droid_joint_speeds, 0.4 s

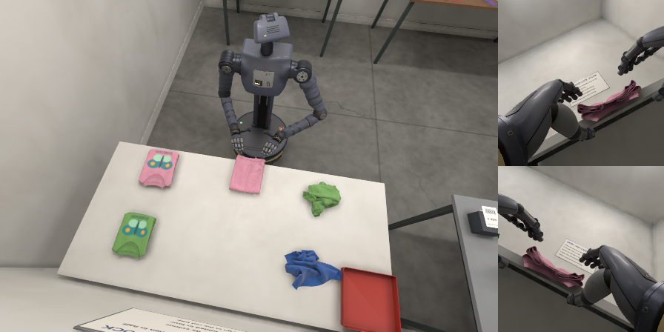R joints -11 12 -24 102 19 28 -13, 501 -70 10, 92 33 -21, 20 7 98, 75, tips 15 2 125, 21 92 126, 4 92 125, -13 92 122, -28 94 107. L joints 12 36 -61 102 -108 -52 133, 501 75 8, 92 -34 -21, -20 8 -98, 75, tips 15 -2 124, 21 -92 125, 4 -92 125, -13 -93 122, -28 -94 107. Torso joints 584. Base. Camera 1181 91 1298, -41 -7 -91, -17 99 1

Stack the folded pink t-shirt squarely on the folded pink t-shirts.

[0.20, -0.05, -0.01, -0.18, 0.01, -0.03, 0.04, 0.21, 0.000, 0.000, 0.000, 0.000, 0.000, 0.000, 0.000, 0.000, 0.000, 0.000, 0.000, 0.000, 0.000, 0.000, 0.000, 0.15, -0.09, 0.02, -0.18, 0.02, 0.07, 0.09, 0.21, 0.000, 0.000, 0.000, 0.000, 0.000, 0.000, 0.000, 0.000, 0.000, 0.000, 0.000, 0.000, 0.000, 0.000, 0.000, 0.000, 0.000, 0.000, 0.000]
